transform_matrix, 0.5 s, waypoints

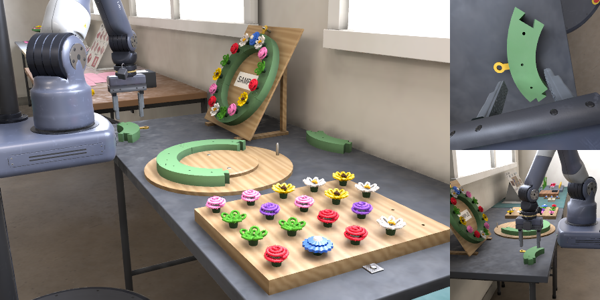R 283 239 65, 0 -1 -100, -100 6 0, 64. Base. Camera -91 -1260 396, 40 87 -29, 90 -43 -2
matrix: -0.062 -0.998 0.003 0.283 -0.998 0.062 -0.008 0.239 0.007 -0.004 -1.000 0.065; gripper: 0.064
base: 0.000 0.000 0.000

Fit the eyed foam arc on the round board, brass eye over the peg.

matrix: -0.064 -0.998 0.000 0.284 -0.998 0.064 -0.003 0.239 0.003 -0.001 -1.000 0.029
